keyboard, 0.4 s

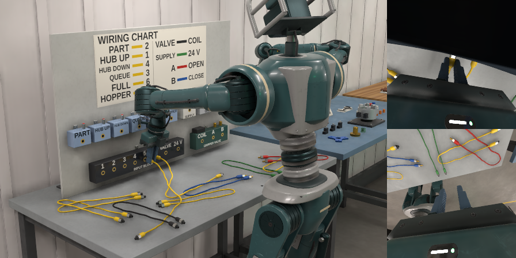R 317 445 2062, 19 97 -17, 68 0 73, 28. L -170 646 1951, -19 97 17, 66 0 75, 13. Base. Camera 723, 0 26 97, 100 1 0

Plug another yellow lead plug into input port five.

L> a5 w5 x12
